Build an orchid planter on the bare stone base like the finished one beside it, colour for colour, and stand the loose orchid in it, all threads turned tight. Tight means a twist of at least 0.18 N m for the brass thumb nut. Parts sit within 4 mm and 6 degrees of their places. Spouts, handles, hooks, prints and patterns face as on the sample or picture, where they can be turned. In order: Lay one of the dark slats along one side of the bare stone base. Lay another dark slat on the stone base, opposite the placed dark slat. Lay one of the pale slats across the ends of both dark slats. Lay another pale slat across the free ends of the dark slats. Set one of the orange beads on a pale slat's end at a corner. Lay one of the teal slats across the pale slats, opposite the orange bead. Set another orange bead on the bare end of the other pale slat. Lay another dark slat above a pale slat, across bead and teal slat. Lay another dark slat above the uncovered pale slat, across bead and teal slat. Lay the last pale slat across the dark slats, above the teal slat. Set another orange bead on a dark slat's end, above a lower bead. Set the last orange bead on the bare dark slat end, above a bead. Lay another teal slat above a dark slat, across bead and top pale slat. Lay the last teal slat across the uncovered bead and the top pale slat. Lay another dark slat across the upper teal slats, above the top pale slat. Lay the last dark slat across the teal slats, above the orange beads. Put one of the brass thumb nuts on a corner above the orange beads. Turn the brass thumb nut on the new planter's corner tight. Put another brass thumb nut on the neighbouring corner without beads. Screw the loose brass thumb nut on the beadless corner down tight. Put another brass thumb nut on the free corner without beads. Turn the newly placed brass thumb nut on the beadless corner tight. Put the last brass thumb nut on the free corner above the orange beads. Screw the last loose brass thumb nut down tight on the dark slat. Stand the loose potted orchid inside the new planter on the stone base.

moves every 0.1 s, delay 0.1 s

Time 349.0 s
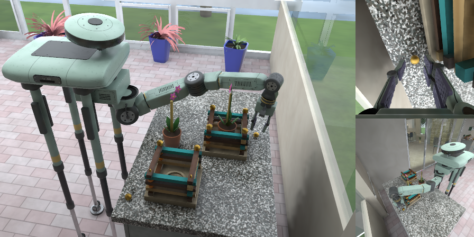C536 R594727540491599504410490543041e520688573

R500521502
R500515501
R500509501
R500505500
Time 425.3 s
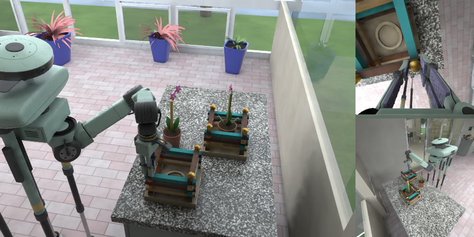C536 R474703449500600500448500414024e455681528

R500500500500555500500e500500500
R500500500500555500500e501501500
R500500500500557500500e500500500
R500500500500556500500e501502499
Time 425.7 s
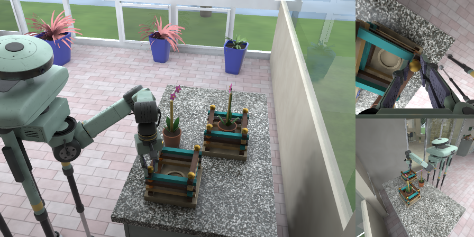C536 R474703449500600500402500480024e455680528

R500500500500555501500e500501500
R500500500500554501500e498497501
R500500500500556500500e500500500
R500500500500556500497e500500500
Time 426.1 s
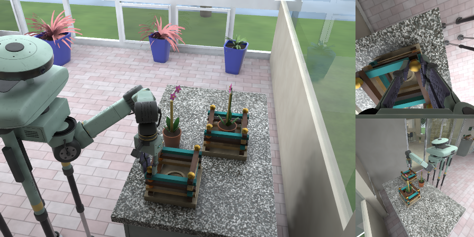C536 R474703448500600500419500558024e455680528

R500500500500556500500e501501499
R500500500500555500500e501501499
R500500500500556500500e500499499
R500500500500555500500e500499500
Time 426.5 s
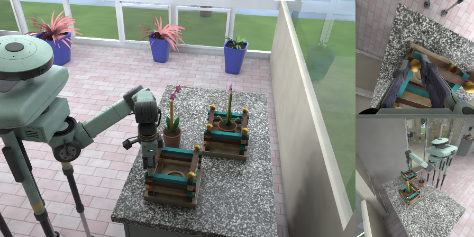C536 R474703448500600500487500599024e455681528

R500500500500556500500e500499500
R500500500500555500500
R500500500500555500500e508512495
R500500500500552500500e504507497
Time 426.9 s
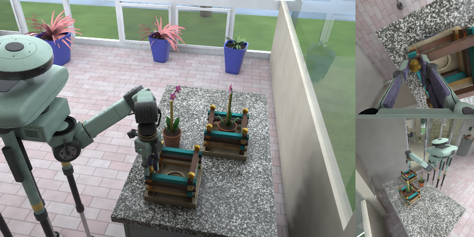C536 R474703449500600500564500577024e456682528

R500500500500533500500
R500500500500511500500
hold
hold
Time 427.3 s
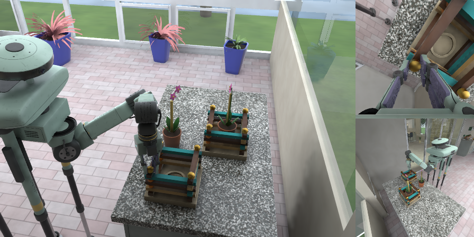C536 R474703449500600500593500537024e457684527

R500500500500495500507
R500500500500487500500
R500500500500471500500e491486505
R500501500500454500500
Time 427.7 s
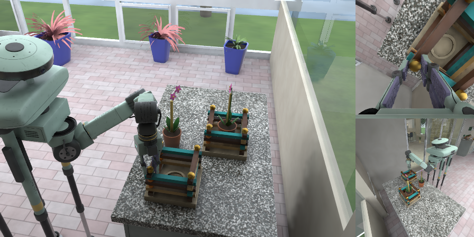C536 R474703448500600500589500545030e457683527

R500501500500446500500
R500501500500445500500
R501501500500444500500e487483504
R501501500500444500500e493491503
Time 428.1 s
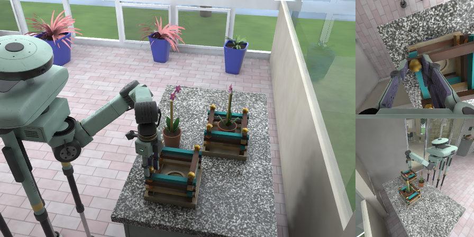C536 R474703448500600500537500593031e451674529

R501501500500445500500e499499502
R501501500500445500500e500501501
R501501500500445500500e500501501
R501501501500445500500e500501501
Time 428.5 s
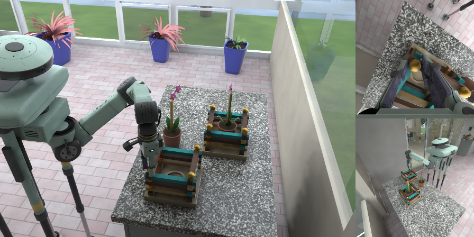C536 R474703448500600500456500590031e449672530

R501501501500444499500e500500501
R500501500500444499500e499500501
R499500499500445500500e500500500
R499500500499445500500e502503500
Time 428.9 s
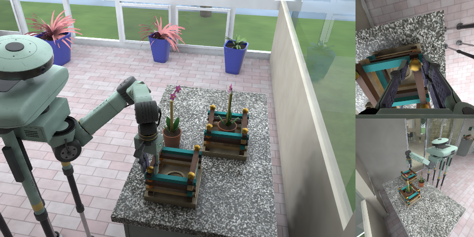C536 R474703449500600500404500528031e449672530

R500499500499444500500e499499501
R500500500500445500500e498498500
R500501500500445500500e501501499
R500501500500445500500e503504500
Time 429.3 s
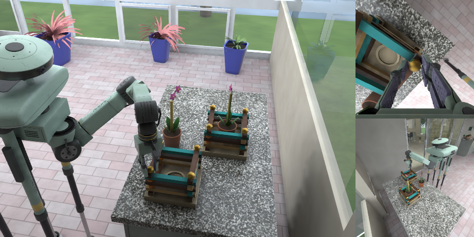C536 R474703449500600500414500449031e449672530

R500501500500445500500e500499500
R499501500500445500500e499499500
R499501500500444500500e501501500
R500501500500446500500e499498500
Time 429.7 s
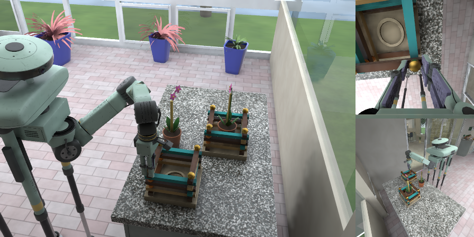C536 R474703449500600500470500405031e449672530

R501501500500444500500e499499500
R500501500500444500500e501502500
R501501500500444500500e501502500
R501501500500445500500e500500500
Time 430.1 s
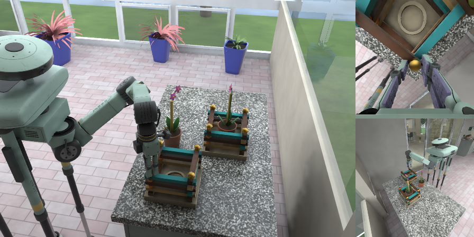C536 R473703448500600500558500418031e449672530

R501501500500444500500e494492501
R500500500500448500500
R499499500500468500500
R500499500500487500500
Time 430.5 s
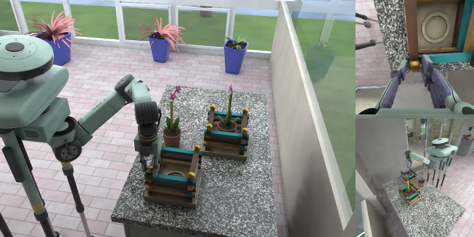C536 R474703448500600500599500484031e446668531

hold
hold
R500500500500505500489
R500500500500513500500
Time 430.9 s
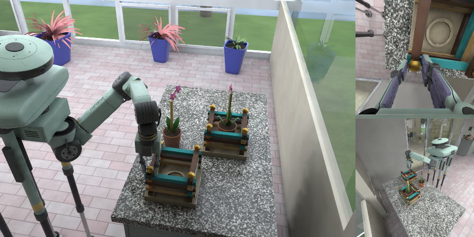C536 R474703448500600500600500495031e445667531

R500500500500530500500
R499500500500545500500e517522498
R500500500500553500500
R500500500500554500500
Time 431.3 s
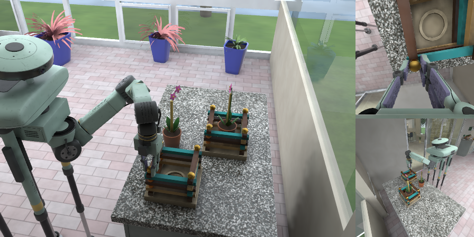C536 R474703449500600500589500455024e449672530

R500501500500555500494
R500501500500554500500e508512497
R500501500500554500500e501502500
R500501500500555500500e501501500
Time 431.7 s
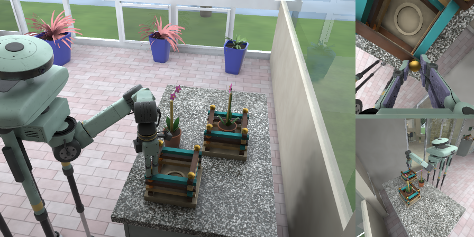C536 R474703449500600500530500405023e455680528

R500501500501554500500e500500500
R500501500501555500500e501501499
R500501500501555500500e500500499
R500501500501555500500e499499500
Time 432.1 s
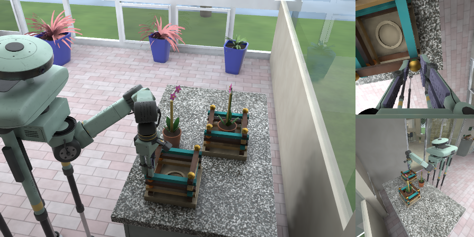C536 R474703449500600500452500412023e455680528

R501501500501555500500e501502499
R501501500500555500500e500500500
R500501500500554500500e498496501
R500501500500554500500e500499500
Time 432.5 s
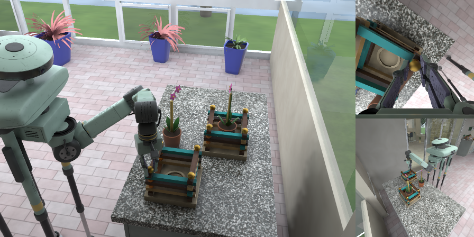C536 R474703449500600500406500466023e455681528

R500501499500554500500e500500500
R500501499500556500500e501501499
R500501500500556499500e501501499
R500501500500557499500e500500500
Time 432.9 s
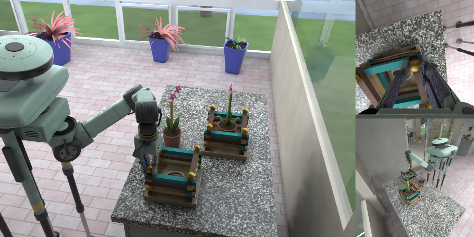C536 R474703449499600500414500551024e455680528

R500501500500555500500e502503499
R500501500501552501500e500499499
R500501500501533501500e498496500
R501501500500513500500
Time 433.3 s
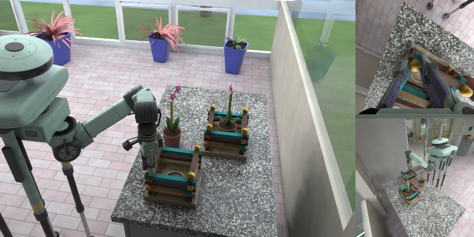C536 R474703448500600500477500597024e455680528

hold
R500501500500501500500
R500501500500504500500
R500501500500523500500e503506499
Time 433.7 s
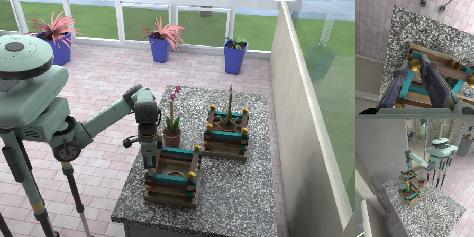C536 R474703448500600500488500599023e455680528

R500501500500544500500e502504499
R500501500500555500500e499498500
R500501500501556500500e502502498
R500501500501556500500e504505496
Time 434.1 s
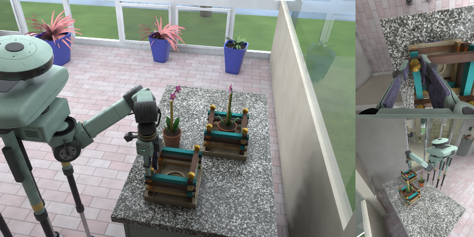C536 R474703448500600499531501595024e455680529

R500501499500554500500e504506498
R500501500500534500500
hold
hold
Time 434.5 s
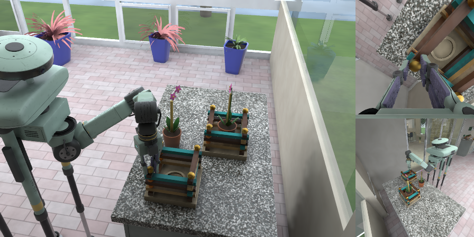C536 R474703449500600500588500548024e456683528

hold
R500501499500500500517
hold
hold
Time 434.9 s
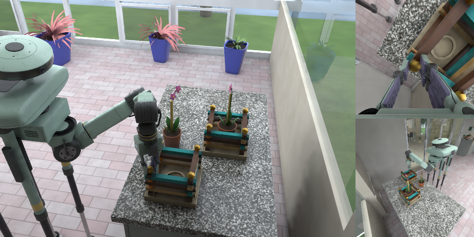C536 R474703449500600500590500544024e457683527

R501501500
hold
R501501500500500500500
R501497500
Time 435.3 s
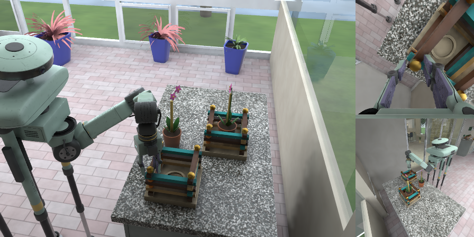C536 R474703448500600500590500543040e457683527

R500489500
R497485503500499500500e494489500
R493489509501498499500e491488507
R489495518502496499500e488492516
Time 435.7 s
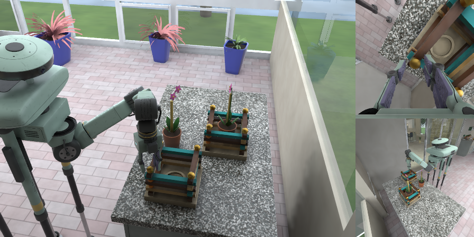C536 R474700448500600500590500543041e456680527

R484501527502493499500e486497525
R482505536503490497500e480499534
R481507544504488495500e474499539
R484507550504486494500e469501542
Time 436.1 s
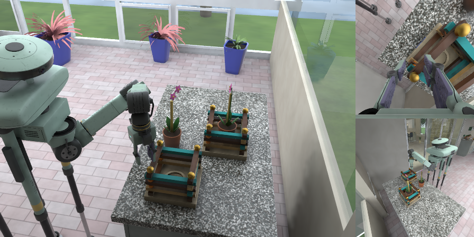C536 R467699460503600503585496552041e449678537

R489505551503485492500e465502542
R494504554503484490500e460502542
R500502555502483488500e448496541
R505499553500482486500e446499537
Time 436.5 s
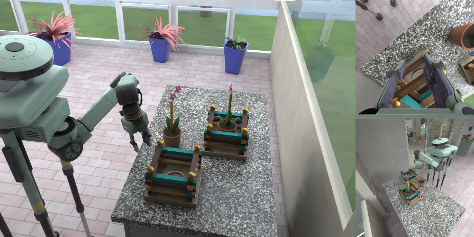C536 R463702482514599509570484569041e435679556

R509496552498479485500e450506532
R512494552495476484500e443503528
R513491551493475483500e444503523
R511488545492475484500
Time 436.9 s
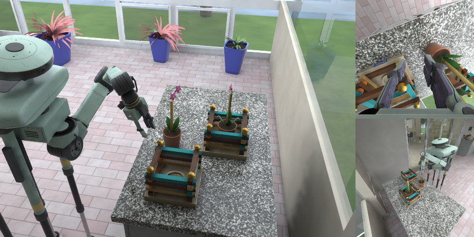C536 R467701505532594512541475588041e412680572

R510488536492478486500
R508490526493482490500
R505493516495488493500
R503496509497493496500
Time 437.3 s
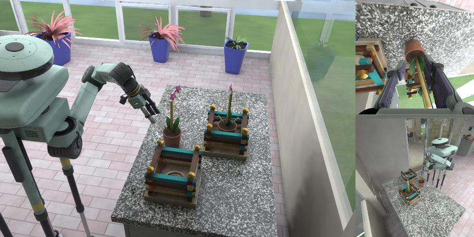C536 R472696521546588513505482598041e397683578

R501499504499497498500
hold
R500500499
hold
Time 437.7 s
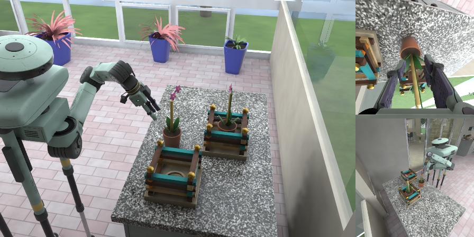C536 R473695523548586514498485599041e395684579

hold
hold
B501498500
B502494500
B503489500
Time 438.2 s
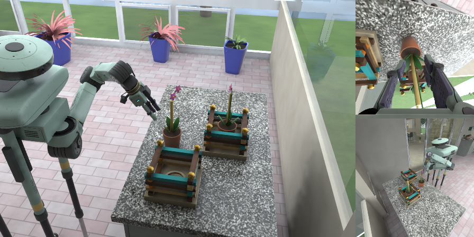C536 R473695523548586514498485599041e396684578

B504484500
B505479500
B507475500
B508471500
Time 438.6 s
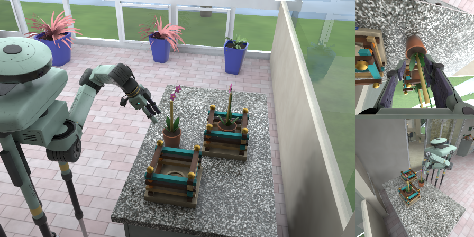C536 R474695517548586514498485599041e396684572

B509468500
B509466500
B510463500
B511460500
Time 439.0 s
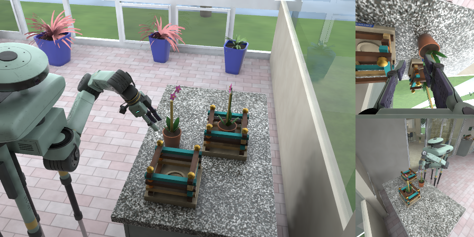C536 R475695503548586514498485599041e398684558

B511458500
B511457500
B511457500
B512457500
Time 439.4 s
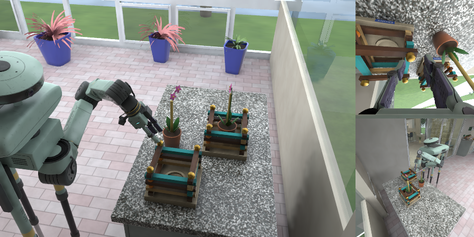C536 R477695484548586514498485599041e400684540

B512457500
B512456500
B511458500
B510461500
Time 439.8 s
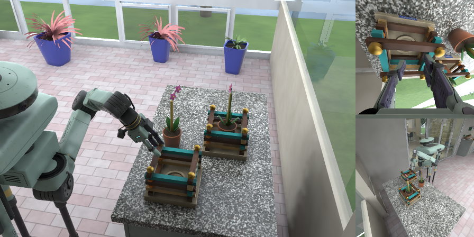C536 R479695467548586514498485599041e402684520

B510463500
B510465500
B509468500
B507472500
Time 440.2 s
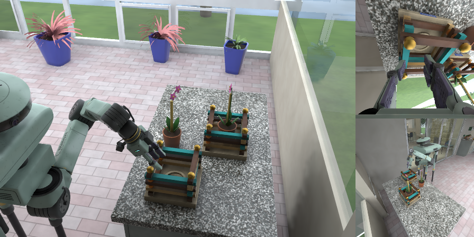C536 R481695448548586514498485599041e404684503

B506476500
B506479500
B505483500
B503488500
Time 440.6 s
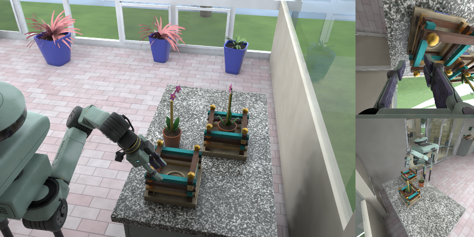C536 R482695436548586514498485599041e405684492

B501493500
hold
hold
R500500501500499500500
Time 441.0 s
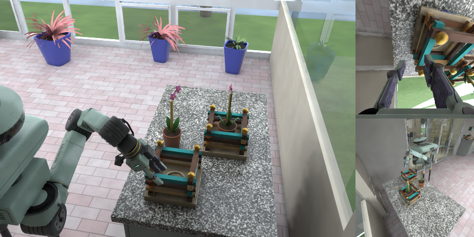C536 R482695433548586514498485599041e405684488

R501500503498495499500
R502499507496490497500
R503499513493484495500
R503499517490477493500
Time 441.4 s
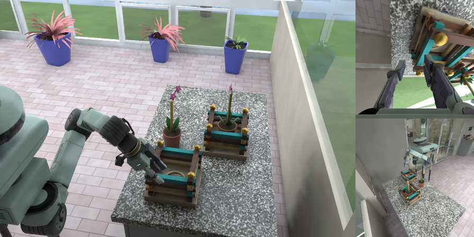C536 R483695434549586515491488599041e404684489

R504498521488472491500
R505497522487469490500
R505497523486468489500
R504497523486468488500
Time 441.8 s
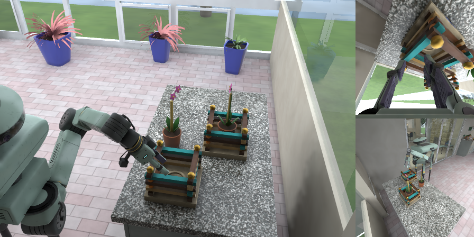C536 R485694443552583520453508588041e398684489

R504497522486469488500
R504497522486468488500
R504497522486468488500
R504497522486468487500
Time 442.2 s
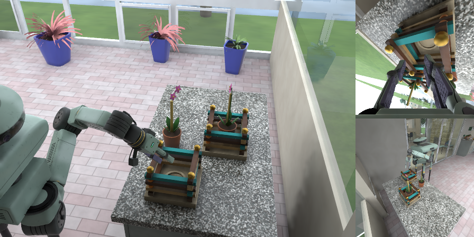C536 R487693451554580527425531559041e393683489

R503497521486469487500
R503497521486468486500e498501501
R503496521487468485500e501503502
R503497521487470485500
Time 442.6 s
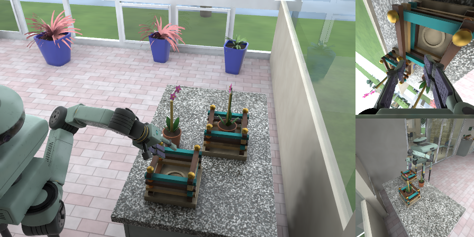C536 R489691462553576537417556503041e390682489

R502497522487469484500
R502497521488470483500
R502496521489470482500
R502496522489470481500
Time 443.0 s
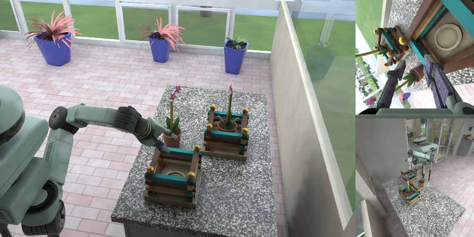C536 R490690471551573546441569458041e390681489

R501497522490471481500
R500497522490472480500
R499497523491472478500
R499497525492472477500
